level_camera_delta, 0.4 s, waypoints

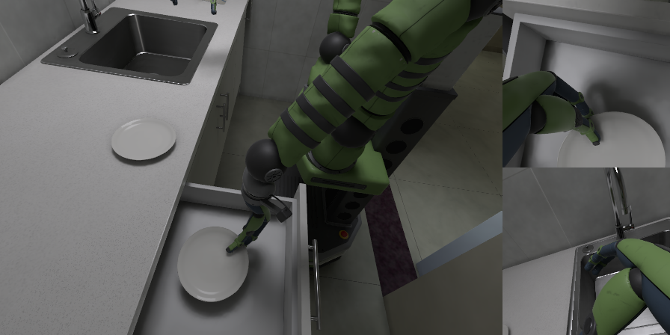R -145 302 901, -31 63 -71, -92 -1 40, 118, tips 15 -28 141, 23 110 144, 6 110 144. L 15 580 253, -53 73 -42, -57 -68 -46, 0, tips 20 -37 145, 23 -53 145, 6 -51 143. Camera 1417, 8 76 65, 99 -10 0

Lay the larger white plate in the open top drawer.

R500500500 L494534503509500488500t500490498i497515493m500506497
